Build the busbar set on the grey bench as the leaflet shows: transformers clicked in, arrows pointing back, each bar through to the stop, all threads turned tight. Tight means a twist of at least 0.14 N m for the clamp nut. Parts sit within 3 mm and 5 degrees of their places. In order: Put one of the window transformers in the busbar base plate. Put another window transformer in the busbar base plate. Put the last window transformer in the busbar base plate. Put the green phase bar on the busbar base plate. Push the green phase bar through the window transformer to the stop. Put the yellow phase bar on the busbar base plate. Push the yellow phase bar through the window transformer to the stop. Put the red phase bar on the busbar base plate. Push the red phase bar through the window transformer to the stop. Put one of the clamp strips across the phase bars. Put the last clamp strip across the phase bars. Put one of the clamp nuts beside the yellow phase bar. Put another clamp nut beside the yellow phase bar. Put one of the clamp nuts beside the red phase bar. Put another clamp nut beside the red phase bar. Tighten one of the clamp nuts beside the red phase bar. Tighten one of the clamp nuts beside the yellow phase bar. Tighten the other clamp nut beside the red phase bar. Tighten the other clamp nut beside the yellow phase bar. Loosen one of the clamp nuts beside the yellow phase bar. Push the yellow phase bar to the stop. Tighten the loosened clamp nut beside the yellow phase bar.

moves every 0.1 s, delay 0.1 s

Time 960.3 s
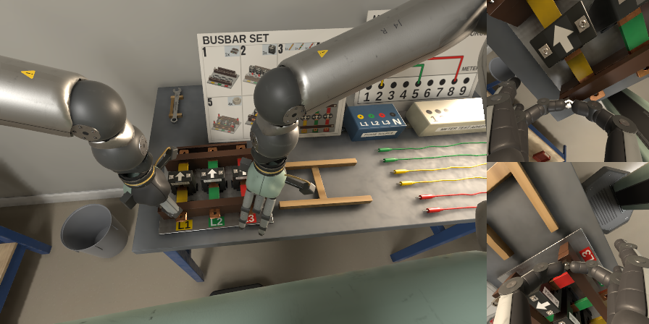C556 R510633317500600500464500407007t500486629i523577645m500510630r477581644e574528331 L449634312500600500585500448007t500514628i523422645m500489630r477421645e390519297 E491556

R502500499500492500500t500499500m500500501r500501500 L501500499500492500500t500501500m500499500
R502500499500485500500m500501500r500501500 L501500499500485500500
R501500499500470500500t500498500m500501500 L501500499500470500500t500501500m500499500
R501500499500457500500t500498500m500501500e498495499 L500500499500458500500t500502500m500499500
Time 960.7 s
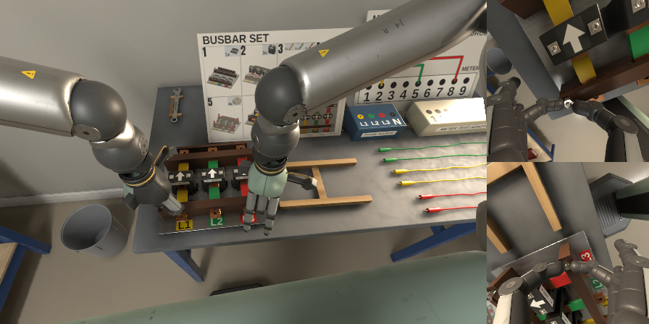C556 R510633317500600500490500401009t500485629i523577645m500512631r477581644e574528331 L450634312500600500596500471010t500515628i523422645m500487631r477421645e389520298 E491556

R500500499501451500500t500496500i500502499m500504500r500501499 L500500499500452500500t500503500m500498500
R500500499501449501500t500496500 L500499499500449500500t500503500m500498499e499504500
R500500499500449501500 L500499499500448501500t500503500
R501499499500449500500t500499500i500508496r500508496e497493498 L501499499500448501500t500501500i500493497m500498500r500493497
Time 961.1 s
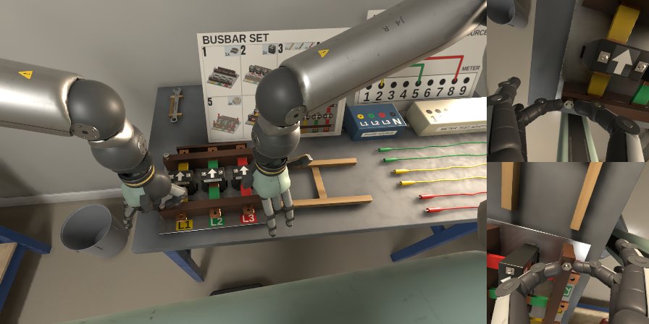C556 R510633317500600500560500420017t500481629i523579644m500515631r477582643e574525330 L450633312500600499590500544015t500518628i523422645m500485630r477421645e388522297 E491556

R500499499501449500500t500501500i500513493r500513492 L501499499501449500500t500499500i500485491m500499500r500486492
R500499500501448500500t500502500i500518490r500513491 L501499499501449500500i500484491r500482489
R500499499500449500500i500514490r500510492e498494499 L500500498500449500500i500487491r500485489e499505501
R500499500500448501500i500510493r500509493 L501500499500448500500i500490492r500490492
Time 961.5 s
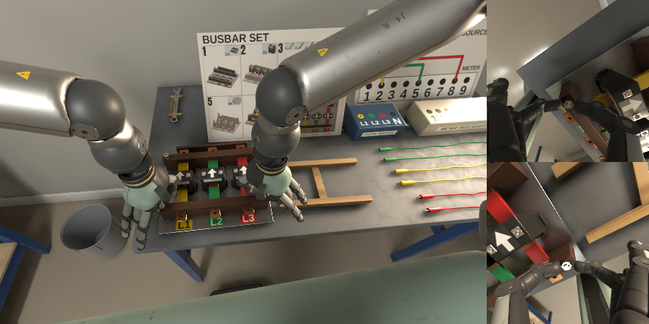C556 R510632317501600500597500475016t500482629i523594636m500516631r477594636e572523330 L450633312500600500543500590015t500518628i523406636m500484630r477405636e387524297 E491556

R500499500500449501500i500506495 L501499499500449500500i500496496
R501500499501449500500r500504497e498494499 L501499499500449501500i500494495r500498498
R500500499501449500500i500501499 L500499499500449501500
R500499499500449500500i500503497r500501499 L501499499501449500500i500494495e500504501
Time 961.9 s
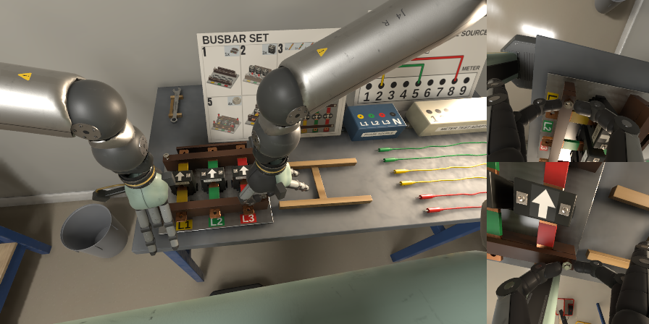C556 R510633317500600500582500558016t500483629i523599632m500516631r477602630e571520329 L450633312500600500459500591015t500517628i523401632m500484630r477404635e386527298 E491556

R500499499500449500500 L501500499500449500500
R500499499501452501500e496493497 L501500500500452500500
R500500499500470501500 L500499500500471500500
R500499500500489500500i500503498 L500499499500490500500
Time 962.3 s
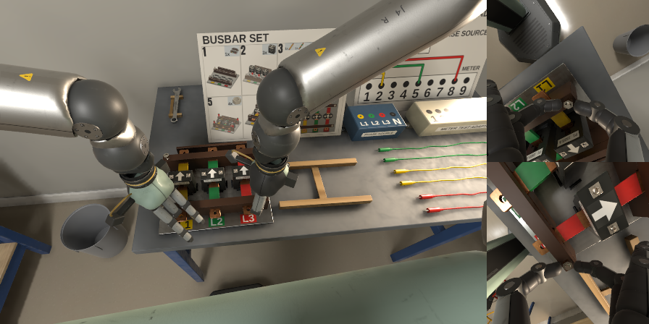C556 R510633317500600500534500594016t500483629i523600631m500516631r477603629e570518328 L450634312500600500414500551015t500517628i523398629m500484630r477405635e386529298 E491556

L500499498500498500500
hold
hold
R501500499500501500500t500501500m500498500 L501500499500501500500t500499500m500501500r500493494
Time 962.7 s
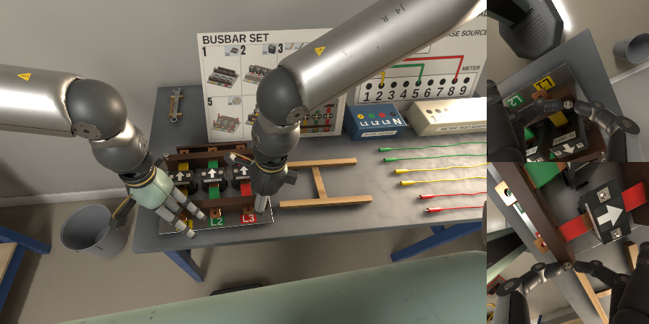C556 R510632318500600500530500595016t500483629i523602629m500516631r477603629e570517328 L450633312500600500412500547015t500517628i523398629m500484630r477405635e385529298 E491556

R501500499500502500500t500505500m500495500 L501500500500502500500t500495500m500505500
R501499499500503500500m500495500 L501500500500503500500
R500499499500505500500t500504500m500495500 L500499499500505500500m500505500
R500499499500508500500t500499500m500499499 L500499498500510500500t500501500m500502499
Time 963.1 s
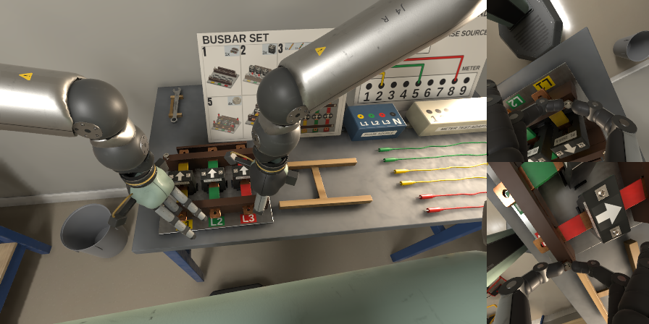C556 R510632318500600500533500594009t500485629i523602629m500512631r477603629e570517328 L450634312500600500414500550009t500514629i523398629m500487631r477400632e386529298 E491556

R501500499500512500500t500502498i500498502m500495496r500498502 L500500498500516500500t500498498i500502502m500507496r500500499
R501500499500520500500i500495504r500495504 L500500499500529500500t500494496i500505505m500511493r500503503e504496501
R500500499500529500500t500503498i500494505m500495498r500494505 L500499499500542500500t500493496i500508507m500512493r500506505
R500500499500542500500i500495504 L500499499501551500500t500492496m500512493r500506505
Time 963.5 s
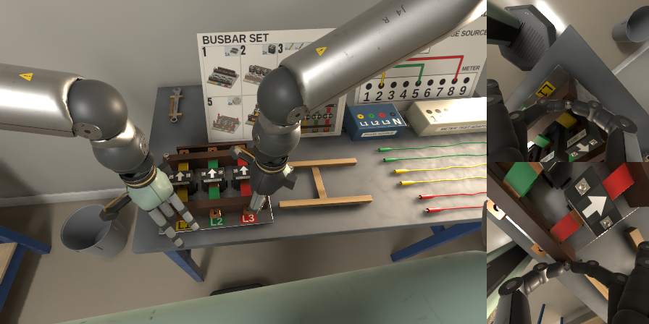C556 R510633318500600500560500580008t500485629i523598633m500511630r477598633e570519328 L450634312500600500443500582008t500514628i523402633m500489630r477403634e386528298 E491556

R500500499500553500500i500495504r500495504 L500500499500556500500i500506505m500512493r500506504e502493500
R500500499500557500500t500504498i500495504m500494498r500495504e502506502 L500500499500558500500i500506504r500505503
R500500499499558500500i500495504m500493497r500495503 L500499499500559500500r500504503
R500500499499558500500 L500499499500560500500i500503502r500506504
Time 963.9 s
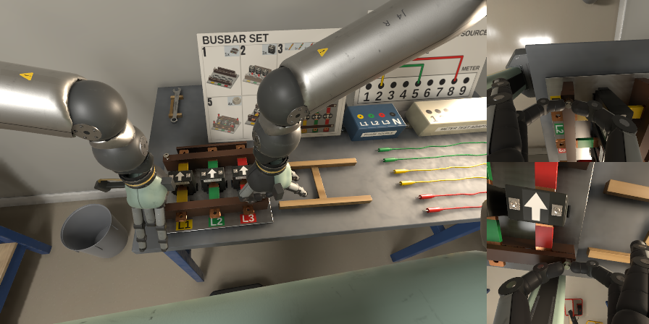C556 R510633317500600500598500521008t500485629i523594636m500511630r477594636e572521329 L450634312500600500514500599007t500514628i523410639m500489630r477410639e387525298 E491556

R500500499499558499500t500506497m500492496r500496502e501506502 L500500499500559500500e503495500
R500500499500559499500m500491496r500495503 L500500499500560500500r500501501
R500500499500559499500t500507496i500499501m500490495r500495503 L500500499500560500500r500500499e504493500
R501500498500558500500t500507496i500498501m500489494r500495503 L500500500500559500500
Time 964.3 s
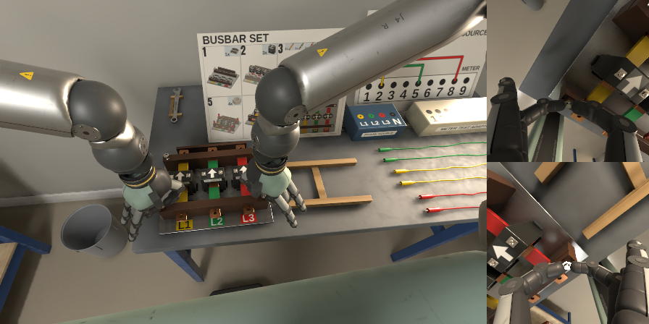C556 R510633317500600500579500439008t500486629i523591638m500511630r477588639e572524330 L450634312500600500586500552007t500514628i523414642m500489630r477414642e388523298 E491556

R501500498500555500500t500508496i500499501m500488494r500495503e502505501 L500500500500559500500
R501500498500535500500i500499501m500488493r500495503 L500499500500559500500r500505502
Rt500509495i500497502r500495503 L500499499500555500500r500507504e504494500
R501500499i500499501m500488493r500496502 L500500499500535500500
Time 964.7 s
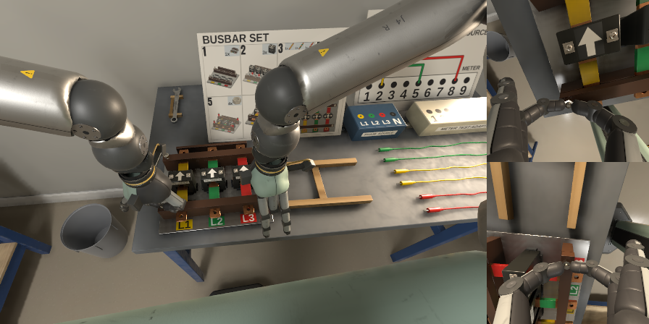C556 R510632317500600500527500404007t500486629i523589640m500510630r477582643e573525330 L450633312500600500591500459007t500514628i523414642m500489630r477418643e390520297 E491556

L500500499500513500500
R501500499500500500500r500497501
L500499499500500500500
hold
Rt500507496i500501499m500490495 L500500499500502500500
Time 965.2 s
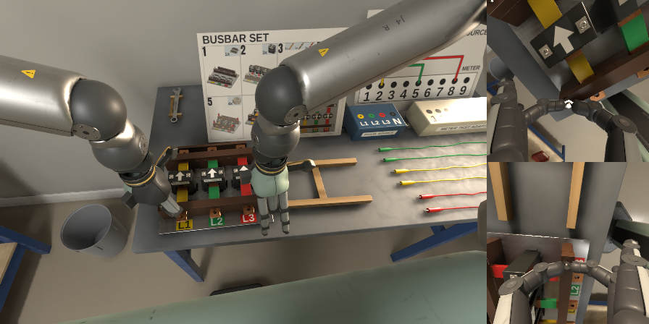C556 R510632317500600500527500404007t500486629i523588641m500511630r477578645e573525330 L450633312500600500585500448007t500514628i523414642m500489630r477421645e390519297 E491556

R501500499500498500500t500502499i500501500m500497499 L500500499500513500500
R501500499500496500500t500499500m500501500r500501500 L501500499500526500500
R501500499500492500500i500501499 L501500499500532500500e504495501
R501501499500485500500t500499500 L501499499500531500500
